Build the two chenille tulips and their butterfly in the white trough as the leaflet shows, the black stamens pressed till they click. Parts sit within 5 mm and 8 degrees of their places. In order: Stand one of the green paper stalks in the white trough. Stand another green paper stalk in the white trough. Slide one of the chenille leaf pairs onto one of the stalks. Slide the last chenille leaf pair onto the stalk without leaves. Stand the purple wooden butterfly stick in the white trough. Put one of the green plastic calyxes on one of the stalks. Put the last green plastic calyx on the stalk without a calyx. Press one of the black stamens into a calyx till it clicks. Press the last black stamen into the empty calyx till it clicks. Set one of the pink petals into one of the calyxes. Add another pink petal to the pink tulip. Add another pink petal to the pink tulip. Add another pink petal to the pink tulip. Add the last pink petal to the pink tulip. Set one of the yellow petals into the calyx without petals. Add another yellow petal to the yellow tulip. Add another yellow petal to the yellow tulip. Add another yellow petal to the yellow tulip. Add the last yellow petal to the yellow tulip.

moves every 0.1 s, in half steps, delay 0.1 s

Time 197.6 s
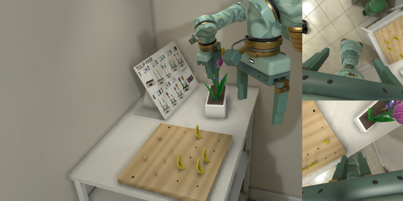C529 R553636544512598517558479579025e602578579 L552590398501600499467501594110e609539354

R468550403498430502500
R466550403498430500500
R468550403498430500500
R467552405498432502500
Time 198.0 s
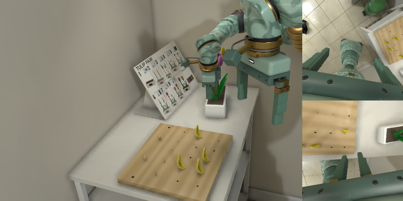C529 R545647523502598520509480597025e584589571 L552590398501600499467501594110e609539354

R467554405498432502500e436538447
R469554406498432500500e439536439
R469554408498432500500
R469558410498434500500
